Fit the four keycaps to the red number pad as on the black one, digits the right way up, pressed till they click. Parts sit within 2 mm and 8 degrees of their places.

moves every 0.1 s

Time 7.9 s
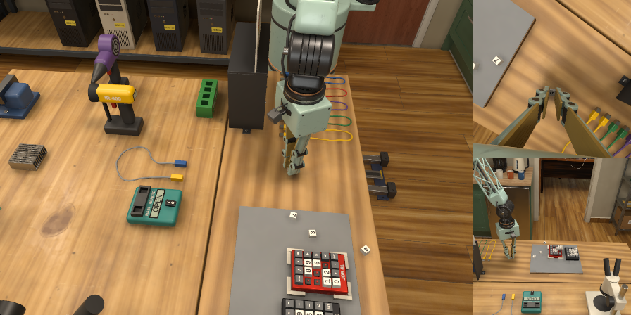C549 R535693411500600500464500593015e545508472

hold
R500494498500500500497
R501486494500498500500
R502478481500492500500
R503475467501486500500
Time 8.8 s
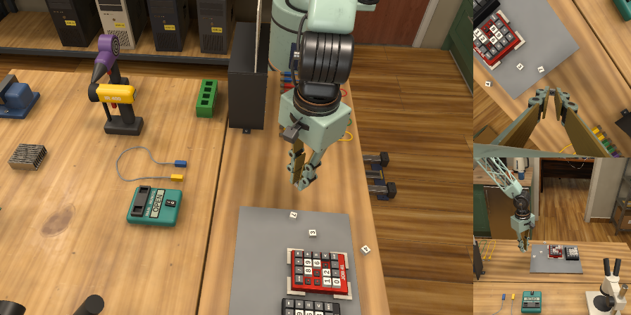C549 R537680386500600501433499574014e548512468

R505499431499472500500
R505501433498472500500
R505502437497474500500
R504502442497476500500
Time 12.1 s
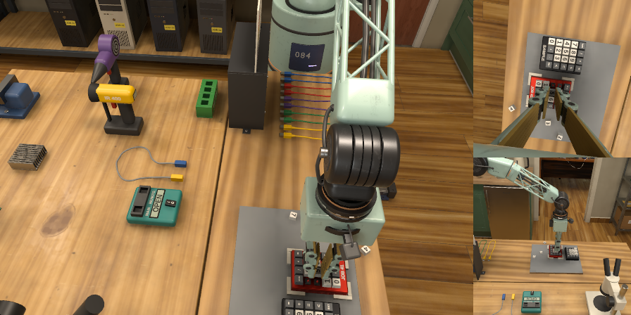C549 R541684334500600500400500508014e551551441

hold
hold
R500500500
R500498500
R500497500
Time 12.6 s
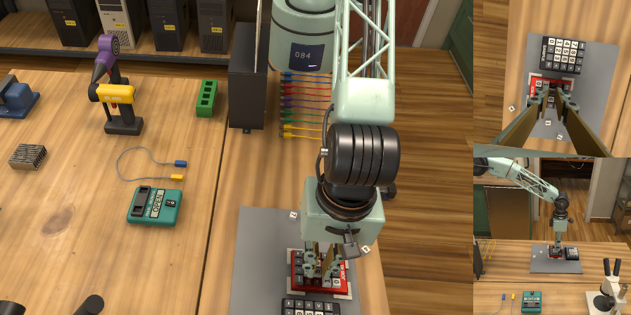C549 R541683334500600500400500508019e551551441

R500497500
hold
R500500500500500500481
hold
hold
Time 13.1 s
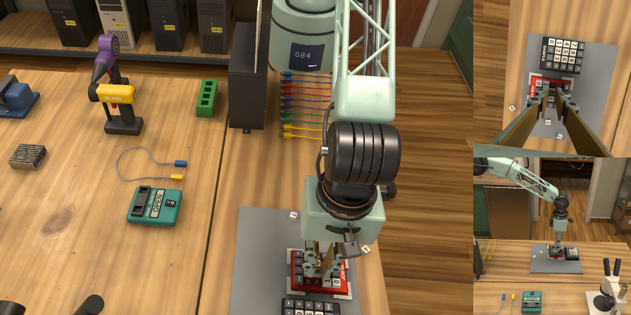C549 R541683334500600500400500508016e551550442

hold
hold
hold
R500502500
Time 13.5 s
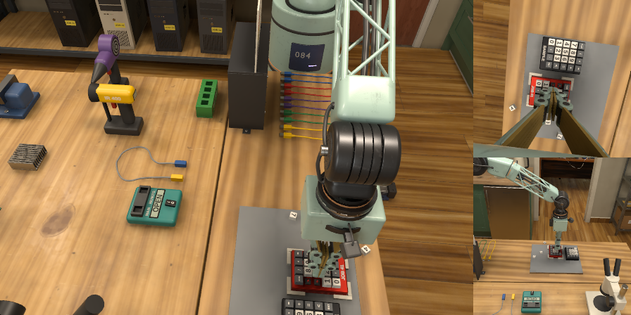C549 R541683334500600500400500508000e551550442

R500505500
R500508500
R500509500
R500510500
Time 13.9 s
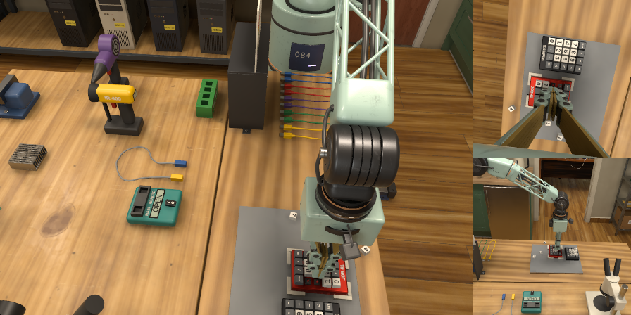C549 R541684334500600499400500508000e551551441

R500512500
R500513500
hold
hold
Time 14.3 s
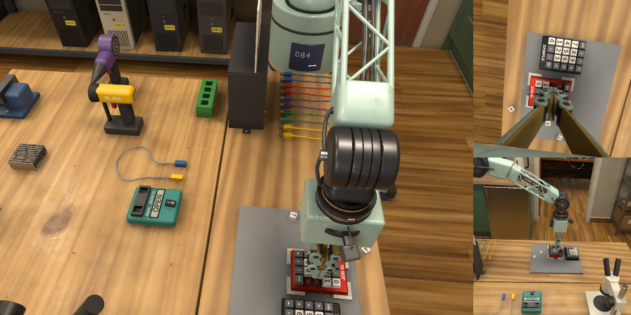C549 R541684334500600500400500508000e551552441

R500505500
R500498500
R500495500
R500492501500500500524
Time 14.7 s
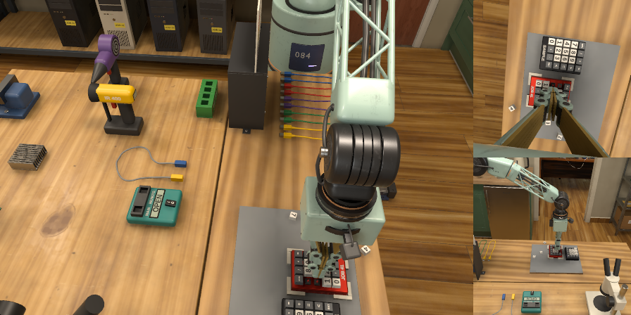C549 R541683334500600500400500508000e551551441

R501494508500499500500
R502496517500498500500
R502497528500496500500
R502498535500495500500
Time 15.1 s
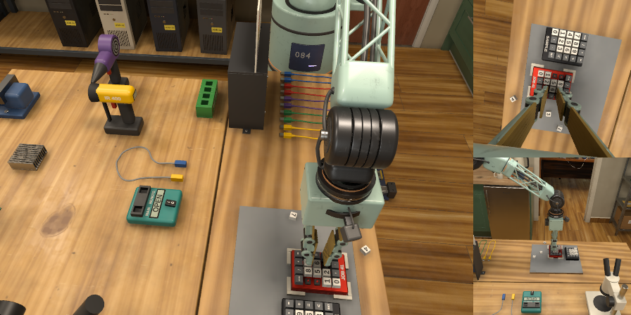C549 R542682342500600499400500504024e552543445

R502499538501496500500
R503500537501496500500
R503506531502496500500
R502513525502497500500
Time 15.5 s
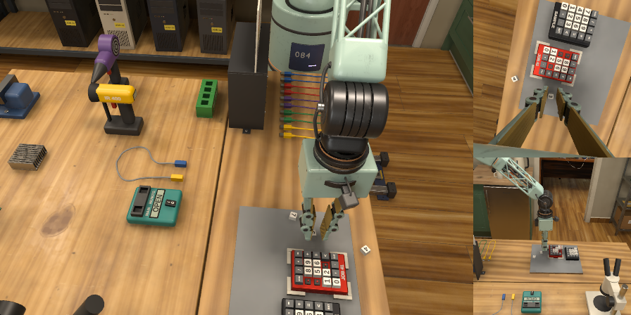C549 R543683357500600499400500498024e552531453

R501518516502498500500
R500518511
R500513505
R500508502
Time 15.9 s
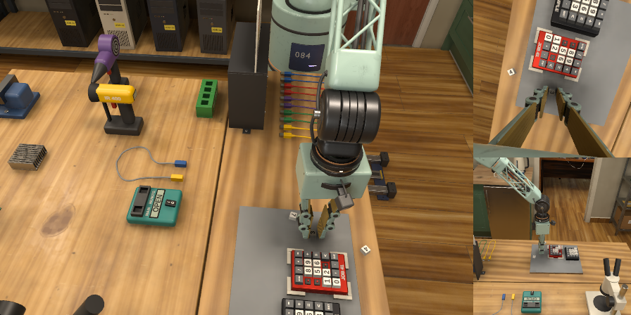C549 R543690361500600500400500497024e552531453

hold
hold
hold
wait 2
R500500500500500500488
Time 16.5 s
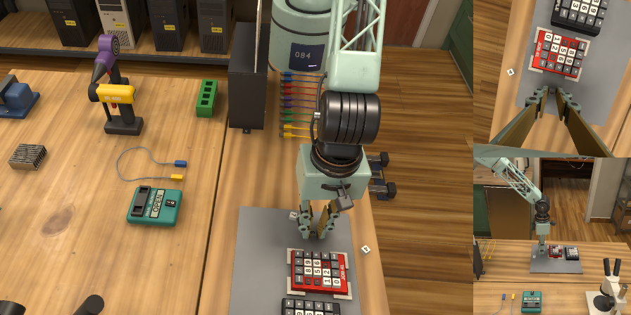C549 R543690360500600500400500497024e552532452

hold
hold
hold
R500498500
R500492500
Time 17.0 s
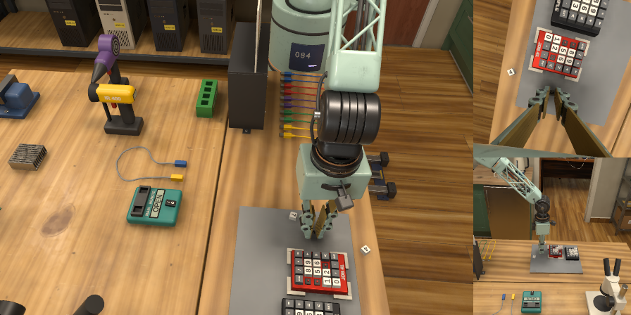C549 R543689360500600500400500497014e552532452

R500486499
R501481497
R502481491500501500500
R503484482500503500500
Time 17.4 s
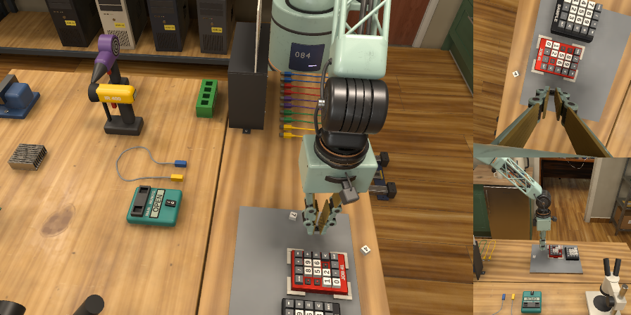C549 R543682358500600500400500498014e552529454

R503490473500504500500
R504495468500504500500
R505498468500504500500
R505500471500504500500
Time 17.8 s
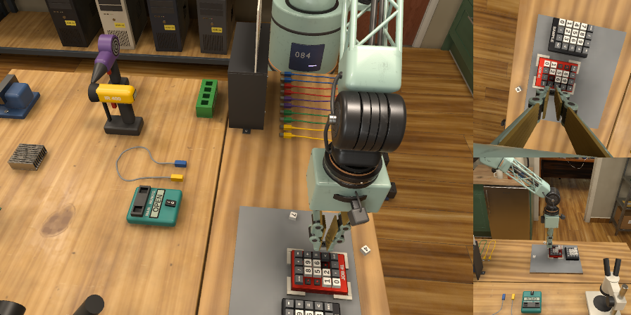C549 R545679346500600501400500504014e554537449

R504501475499504500500
R503501482
R502501488
R501501493499501500500
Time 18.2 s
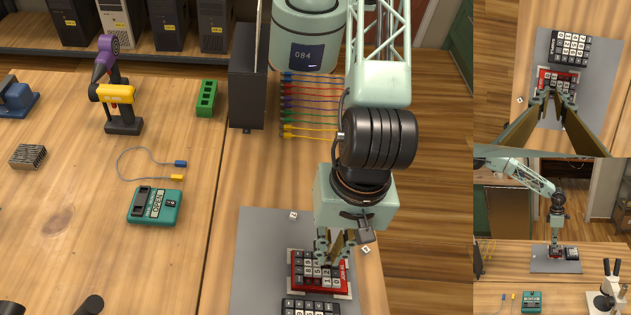C549 R546680339500600501400500507014e554544445

hold
hold
hold
R500500500499500500500
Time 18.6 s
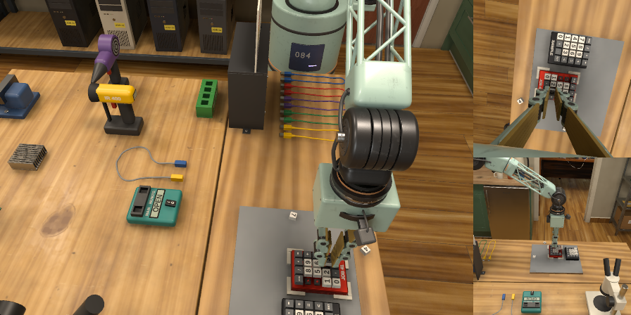C549 R546680338500600500400500508014e554544444

hold
hold
hold
R499503500
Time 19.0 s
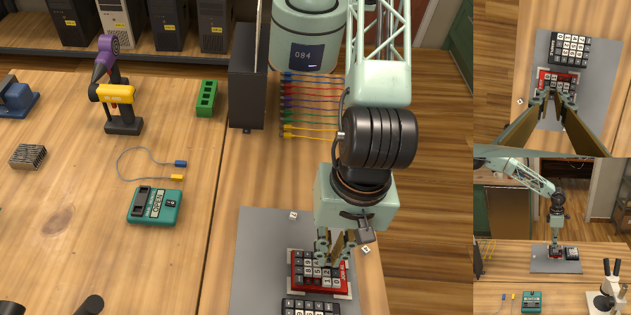C549 R546680338500600500400500508014e555544445

R499506500
R500508499
R500507499
R500507500
